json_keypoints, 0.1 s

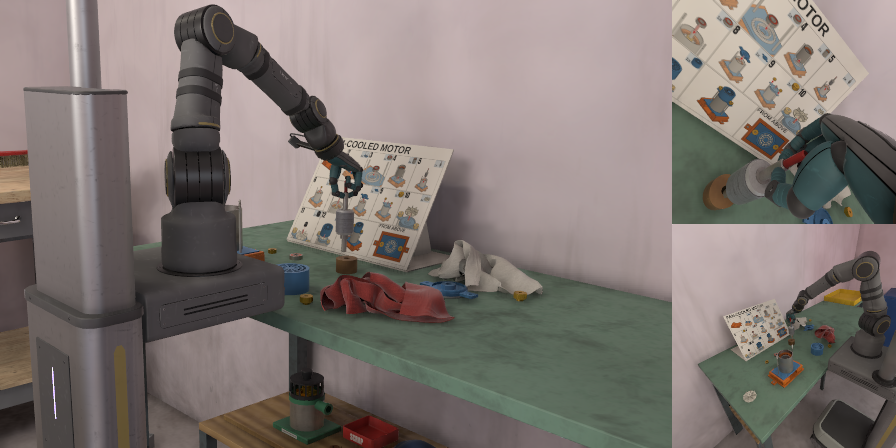R 503 92 164, -1 0 -100, 98 -20 -1, 1, tips 14 28 91, 15 47 92, 5 38 53. Base. Camera -707 -1181 463, 67 72 -20, 73 -68 1
{"arm": {"points": [503.8, 91.8, 283.8, 492.7, 93.8, 163.9, 513.6, 89.5, 163.8], "thumb": [14.4, 28.5, 90.7], "index": [15.5, 47.1, 92.5], "middle": [5.2, 37.8, 52.5]}, "base": [0.0, 0.0, 0.000]}

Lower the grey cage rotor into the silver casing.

{"arm": {"points": [494.5, 126.8, 335.5, 483.8, 128.7, 215.6, 503.7, 124.6, 215.4], "thumb": [17.7, 49.4, 76.3], "index": [20.5, 26.4, 75.2], "middle": [5.2, 37.8, 52.4]}}
